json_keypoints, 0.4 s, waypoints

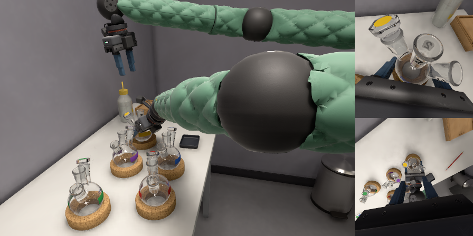R 1047 -181 311, -10 -7 -99, -29 -95 10, 43. L 1020 -197 57, 62 -34 -71, -49 -87 0, 84. Camera 664 521 463, 25 -88 -41, -96 -26 -3
{"right": {"points": [1058.1, -172.5, 430.0, 1055.6, -151.0, 307.8, 1037.6, -211.2, 313.9]}, "left": {"points": [946.3, -155.3, 142.2, 995.0, -242.1, 57.3, 1045.9, -151.1, 57.4]}}

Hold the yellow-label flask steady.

{"right": {"points": [1054.5, -175.1, 400.9, 1051.9, -153.7, 278.7, 1033.9, -213.8, 284.8]}, "left": {"points": [934.1, -169.2, 171.7, 997.2, -238.9, 85.4, 1037.4, -163.2, 97.1]}}
